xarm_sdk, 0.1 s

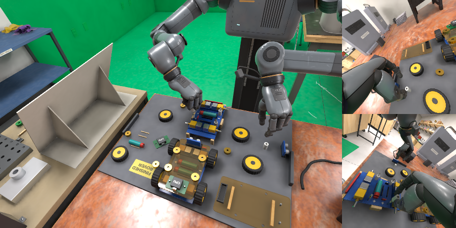R 533 -96 113, -1 5 -100, 18 98 5, 0, tips 15 33 123, 24 56 124, 6 44 63, -14 42 56. L 515 160 108, 5 1 -100, -76 -64 -4, 20, tips 17 -21 124, 26 -71 125, 6 -44 75, -13 -40 66. Camera 992 161 595, -56 -45 -69, -53 84 -12
right.set_servo_cartesian([533.5, -96.1, 113.4, 177.3, -1.1, 169.5])
right.set_gripper_position(2)
right.move_thumb(15.3, 33.2, 123.1)
right.move_index(24.3, 55.6, 124.3)
right.move_middle(5.6, 44.4, 63.2)
right.move_ring(-13.5, 42.4, 56.4)
left.set_servo_cartesian([515.0, 159.8, 108.5, -177.5, -1.5, -49.9])
left.set_gripper_position(177)
left.move_thumb(16.6, -21.1, 123.6)
left.move_index(25.7, -71.4, 125.0)
left.move_middle(5.6, -43.8, 75.0)
left.move_ring(-13.1, -40.0, 66.3)

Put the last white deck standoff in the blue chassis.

right.set_servo_cartesian([537.4, -93.4, 108.5, 177.0, -0.8, 169.4])
right.set_gripper_position(0)
right.move_thumb(20.9, 45.2, 119.1)
right.move_index(23.3, 43.5, 119.3)
right.move_middle(5.6, 45.2, 63.2)
right.move_ring(-13.4, 42.4, 56.3)
left.set_servo_cartesian([508.9, 186.8, 85.3, -177.2, -1.1, -48.4])
left.set_gripper_position(179)
left.move_thumb(16.1, -20.5, 123.6)
left.move_index(25.6, -71.3, 125.0)
left.move_middle(5.6, -43.9, 74.4)
left.move_ring(-13.3, -40.3, 66.1)
